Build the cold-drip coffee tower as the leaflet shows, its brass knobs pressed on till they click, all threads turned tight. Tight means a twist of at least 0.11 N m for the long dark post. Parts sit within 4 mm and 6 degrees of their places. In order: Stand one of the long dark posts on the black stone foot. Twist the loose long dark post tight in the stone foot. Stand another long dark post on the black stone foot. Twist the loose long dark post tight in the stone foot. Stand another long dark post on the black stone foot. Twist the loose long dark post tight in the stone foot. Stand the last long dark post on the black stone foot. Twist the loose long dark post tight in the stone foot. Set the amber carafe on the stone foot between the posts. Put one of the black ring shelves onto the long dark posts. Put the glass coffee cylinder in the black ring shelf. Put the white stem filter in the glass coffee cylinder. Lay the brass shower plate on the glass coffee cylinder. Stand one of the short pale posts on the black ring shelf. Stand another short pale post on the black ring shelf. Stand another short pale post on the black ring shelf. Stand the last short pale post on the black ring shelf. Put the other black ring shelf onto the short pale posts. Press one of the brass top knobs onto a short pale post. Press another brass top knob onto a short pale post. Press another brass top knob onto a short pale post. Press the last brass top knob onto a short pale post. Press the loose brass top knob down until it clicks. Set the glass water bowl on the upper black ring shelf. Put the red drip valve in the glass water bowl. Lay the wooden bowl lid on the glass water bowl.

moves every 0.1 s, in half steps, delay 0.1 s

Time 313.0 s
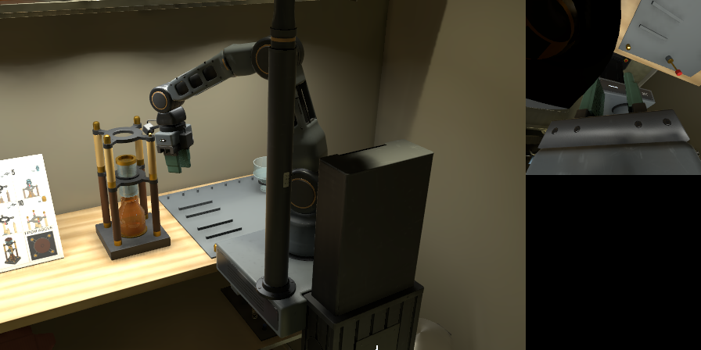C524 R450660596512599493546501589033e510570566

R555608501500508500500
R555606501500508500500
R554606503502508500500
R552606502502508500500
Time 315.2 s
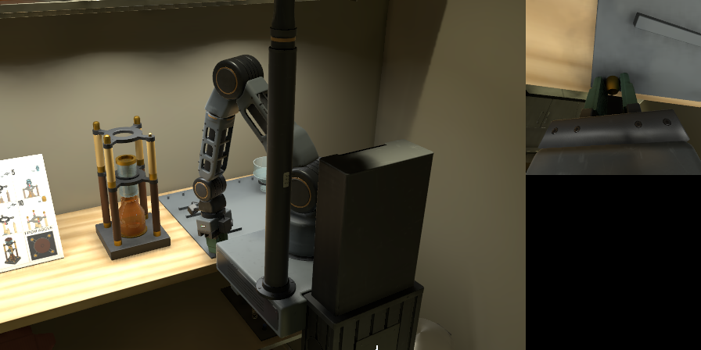C524 R471718597511599492558500582019e487588586

hold
hold
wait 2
R500474500
R500446500
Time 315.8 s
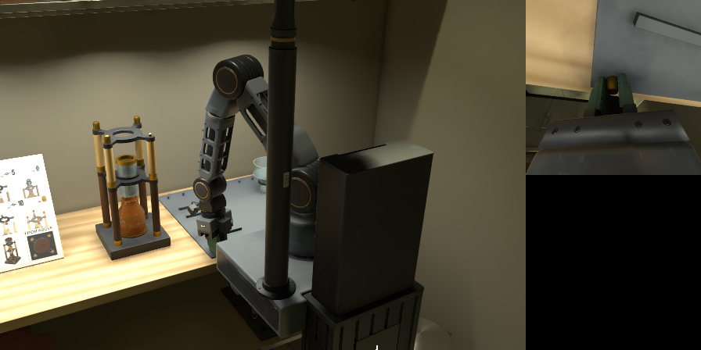C524 R471716597511599492558500582017e489586585

R498428502
R493418503
R485404504500498500500
R477392504500496500500
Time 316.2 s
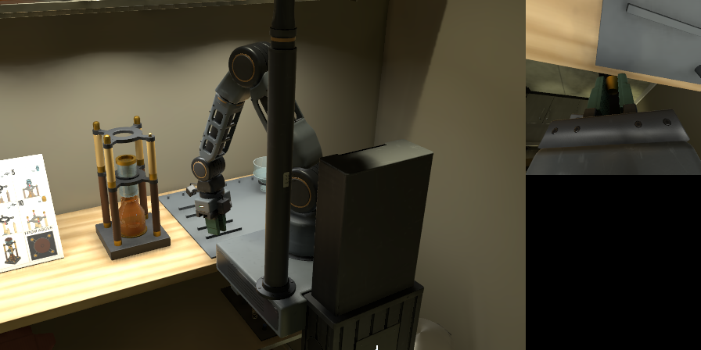C524 R470701598511599492557500582017e497579579

R475388506500494498500
R474386508498494498500
R472386508498496500500
R472386508500496500500
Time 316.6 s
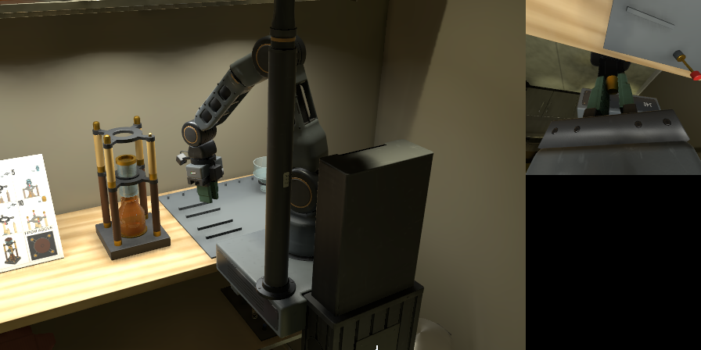C524 R464672599511599493554500584017e514570567

R470386509500494500500
R466388511500494500500
R458390511500496500500
R447396512500496500500
